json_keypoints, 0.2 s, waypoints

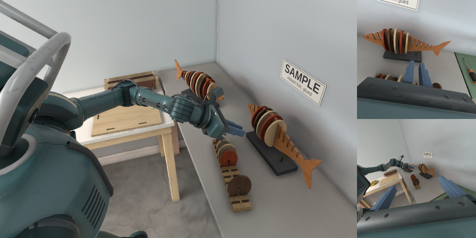R 333 -407 316, 53 84 -8, 84 -53 -2, 110. L 566 86 197, 81 -20 -55, -24 -97 0, 13. Base. Camera 204 -372 681, 27 75 -60, 91 -40 -8
{"right": {"points": [269.4, -508.3, 325.9, 278.3, -372.4, 317.1, 388.1, -441.9, 314.5]}, "left": {"points": [468.6, 110.0, 263.0, 561.9, 69.5, 197.2, 570.1, 101.8, 197.3]}, "base": [0.0, 0.0, 0.000]}

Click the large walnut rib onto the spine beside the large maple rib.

{"right": {"points": [269.4, -508.3, 325.8, 278.2, -372.4, 317.0, 388.1, -441.9, 314.4]}, "left": {"points": [427.4, 78.1, 256.3, 519.6, 35.2, 190.5, 528.5, 67.3, 190.5]}, "base": [0.0, 0.1, 0.000]}
